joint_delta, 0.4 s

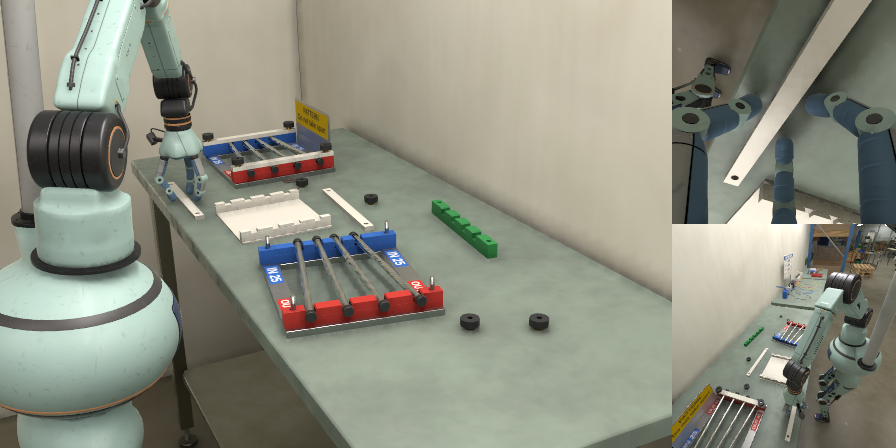R joints -61 45 92 -6 41 66, 261 487 22, 1 0 -100, 100 0 1, 43, tips 0 -30 147, 26 15 147, -26 15 147. Torso joints 317. Base. Camera -149 -1251 623, 38 85 -37, 91 -42 -4

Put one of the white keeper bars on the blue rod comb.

R501510499499491501497t500503500i497498500m503498500 B500500500
